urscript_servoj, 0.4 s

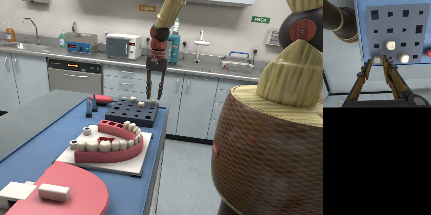R joints 42 19 38 94 1 28 54, 418 -350 91, 0 0 -100, 99 -12 0, 35. Torso joints 348. Base. Camera 415 565 404, -4 -92 -38, -100 0 10
servoj([0.7395, 0.3366, 0.6704, 1.6417, 0.0117, 0.4867, 0.9372])
rq_move(188)
set_torso([0.348])
set_base([0.000, 0.000, 0.0000])

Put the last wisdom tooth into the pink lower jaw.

servoj([0.7403, 0.3691, 0.6846, 1.6246, 0.0106, 0.4569, 0.9358])
set_base([0.000, 0.000, 0.0002])
